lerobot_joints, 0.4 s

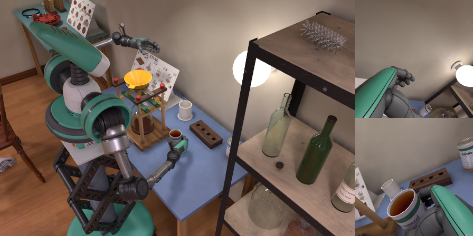R joints -8 39 -25 97 127 -11 -25, 430 -120 818, 22 90 -39, 97 -23 1, 56, tips 14 10 124, 21 80 125, 4 82 126, -13 83 122, -28 78 110. L joints 32 70 -22 99 136 -42 21, 525 235 1192, 0 -98 -21, -100 0 0, 84, tips 15 3 125, 21 -97 126, 4 -96 126, -12 -97 122, -28 -96 107. Torso joints 325. Base. Camera -311 -1083 2045, 46 59 -66, 79 -61 1
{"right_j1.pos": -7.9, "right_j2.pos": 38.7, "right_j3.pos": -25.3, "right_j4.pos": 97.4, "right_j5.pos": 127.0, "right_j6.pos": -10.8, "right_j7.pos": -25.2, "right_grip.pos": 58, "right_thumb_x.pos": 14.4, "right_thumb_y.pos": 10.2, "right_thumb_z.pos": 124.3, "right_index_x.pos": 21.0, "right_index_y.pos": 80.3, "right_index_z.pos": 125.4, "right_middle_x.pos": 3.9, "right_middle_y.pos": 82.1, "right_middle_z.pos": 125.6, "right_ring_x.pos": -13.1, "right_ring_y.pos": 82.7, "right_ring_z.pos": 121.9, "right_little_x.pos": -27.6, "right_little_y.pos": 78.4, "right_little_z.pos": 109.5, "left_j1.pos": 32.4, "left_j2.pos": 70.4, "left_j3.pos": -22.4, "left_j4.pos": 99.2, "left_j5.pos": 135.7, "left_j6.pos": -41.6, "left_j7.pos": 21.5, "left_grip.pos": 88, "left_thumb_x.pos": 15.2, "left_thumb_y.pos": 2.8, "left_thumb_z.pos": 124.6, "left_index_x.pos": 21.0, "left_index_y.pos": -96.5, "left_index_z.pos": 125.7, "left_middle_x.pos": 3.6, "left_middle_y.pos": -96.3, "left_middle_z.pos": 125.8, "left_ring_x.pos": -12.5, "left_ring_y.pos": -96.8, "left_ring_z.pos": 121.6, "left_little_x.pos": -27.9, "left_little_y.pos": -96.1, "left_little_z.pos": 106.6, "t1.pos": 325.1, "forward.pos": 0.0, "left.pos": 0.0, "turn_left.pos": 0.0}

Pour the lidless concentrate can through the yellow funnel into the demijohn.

{"right_j1.pos": 5.3, "right_j2.pos": 62.4, "right_j3.pos": -39.3, "right_j4.pos": 113.0, "right_j5.pos": 133.7, "right_j6.pos": -7.8, "right_j7.pos": -13.2, "right_grip.pos": 43, "right_thumb_x.pos": 17.0, "right_thumb_y.pos": 40.7, "right_thumb_z.pos": 118.4, "right_index_x.pos": 20.7, "right_index_y.pos": 64.1, "right_index_z.pos": 123.2, "right_middle_x.pos": 4.2, "right_middle_y.pos": 70.2, "right_middle_z.pos": 123.3, "right_ring_x.pos": -12.6, "right_ring_y.pos": 79.7, "right_ring_z.pos": 121.6, "right_little_x.pos": -27.7, "right_little_y.pos": 78.9, "right_little_z.pos": 109.4, "left_j1.pos": 32.1, "left_j2.pos": 70.5, "left_j3.pos": -22.2, "left_j4.pos": 99.3, "left_j5.pos": 135.9, "left_j6.pos": -41.5, "left_j7.pos": 21.3, "left_grip.pos": 88, "left_thumb_x.pos": 15.7, "left_thumb_y.pos": 3.2, "left_thumb_z.pos": 124.5, "left_index_x.pos": 21.1, "left_index_y.pos": -97.1, "left_index_z.pos": 125.8, "left_middle_x.pos": 4.4, "left_middle_y.pos": -97.0, "left_middle_z.pos": 125.7, "left_ring_x.pos": -12.9, "left_ring_y.pos": -96.5, "left_ring_z.pos": 121.6, "left_little_x.pos": -28.1, "left_little_y.pos": -97.2, "left_little_z.pos": 106.4, "t1.pos": 325.4, "forward.pos": -0.1, "left.pos": 0.0, "turn_left.pos": 0.0}
